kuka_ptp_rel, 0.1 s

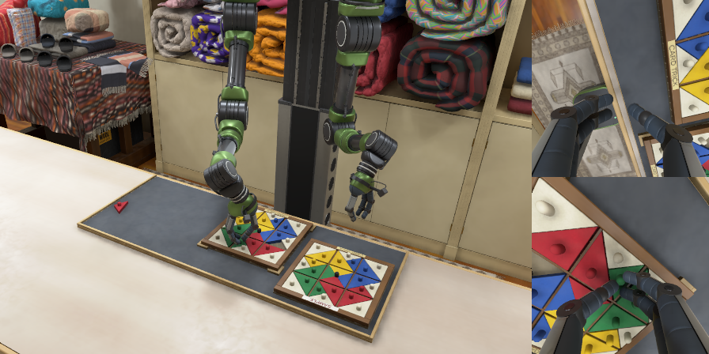R joints -25 37 52 35 -100 73, 581 76 945, 4 -3 -100, 70 -71 5, 2, tips 0 -11 145, 12 12 147, -12 5 145. L joints 41 -16 127 34 -90 125, 351 372 996, 0 0 -100, 93 -36 0, 20, tips 0 19 145, 12 -18 146, -12 -18 146. Torso joints 753. Base. Camera 1617 678 1809, -79 -40 -48, -46 89 3

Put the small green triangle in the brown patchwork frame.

R: PTP_REL {A1 0.01, A2 0.00, A3 -0.27, A4 -0.02, A5 0.21, A6 -0.16}
R: GRIP(4.7)
R: SET_thumb({thumb_x 0.0, thumb_y -4.8, thumb_z 1.1})
R: SET_index({index_x 0.0, index_y 7.6, index_z 2.0})
R: SET_middle({middle_x 0.0, middle_y 1.4, middle_z 0.5})
L: PTP_REL {A1 -0.05, A2 0.03, A3 -0.02, A4 -0.03, A5 0.01, A6 0.04}
L: GRIP(20.2)
